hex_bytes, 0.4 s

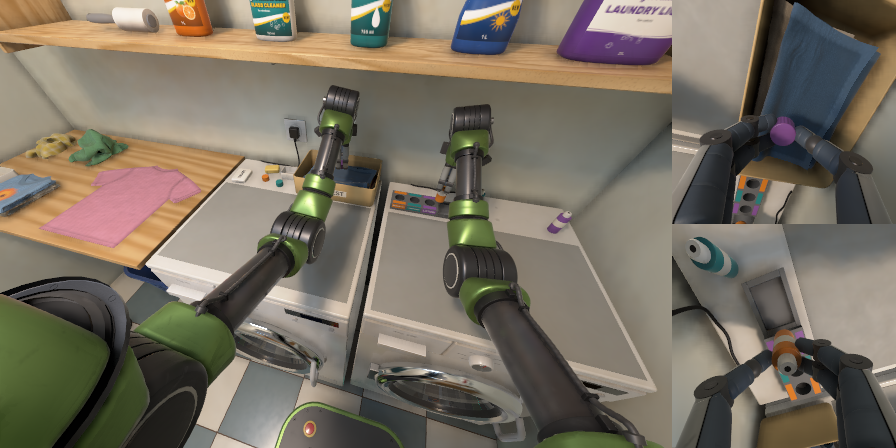R 342 476 615, 0 100 -2, -49 -2 -87, 22, tips 0 -19 145, 12 20 147, -12 19 146. L 21 456 712, 0 100 6, 6 -6 100, 16, tips 0 18 145, 12 -16 146, -12 -15 146. Base. Camera 583, 0 73 68, 100 0 0

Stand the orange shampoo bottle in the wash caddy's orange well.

4CF8BD80E7DD7F375AF1B8008008008008008008007F27F2804801801800800800FCC800800800800800800800800800800800800
